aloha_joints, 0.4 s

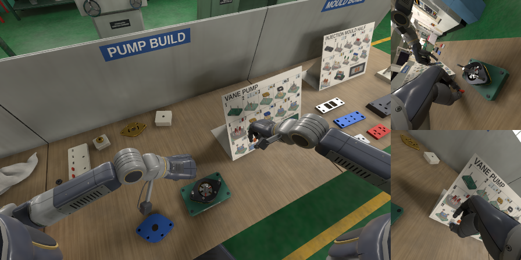R joints 72 72 -104 110 54 -49 25, 462 -221 152, 0 0 -100, 92 39 0, 5, tips 15 32 124, 16 62 126, 6 43 74, -10 41 66, -21 39 60. L joints 67 47 -114 119 50 -48 -37, 349 27 124, 33 -9 -94, -3 99 -11, 0, tips 14 -37 125, 17 -52 126, 6 -44 67, -10 -41 60, -22 -41 54. Torso joints 653. Base. Head 0 53. Camera 107 0 706, 60 0 -80, 0 -100 0
[1.165, 0.823, -1.982, 2.080, 0.870, -0.841, -0.641, 0.00, 0.014, -0.037, 0.125, 0.017, -0.052, 0.126, 0.006, -0.044, 0.067, -0.010, -0.041, 0.060, -0.022, -0.041, 0.054, 1.263, 1.264, -1.818, 1.922, 0.940, -0.851, 0.432, 0.05, 0.015, 0.032, 0.124, 0.016, 0.062, 0.126, 0.006, 0.043, 0.074, -0.010, 0.041, 0.066, -0.021, 0.039, 0.060, 0.653, 0.000, 0.000, 0.000, -0.001, 0.926]

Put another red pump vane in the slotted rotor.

[0.929, 0.659, -1.916, 1.985, 0.699, -0.884, -0.563, 0.00, 0.016, -0.042, 0.123, 0.017, -0.049, 0.125, 0.006, -0.045, 0.066, -0.010, -0.041, 0.060, -0.021, -0.040, 0.054, 1.263, 1.263, -1.819, 1.924, 0.938, -0.851, 0.434, 0.05, 0.015, 0.032, 0.124, 0.016, 0.062, 0.126, 0.006, 0.044, 0.074, -0.010, 0.041, 0.066, -0.020, 0.039, 0.059, 0.653, 0.000, 0.000, -0.001, 0.000, 0.926]
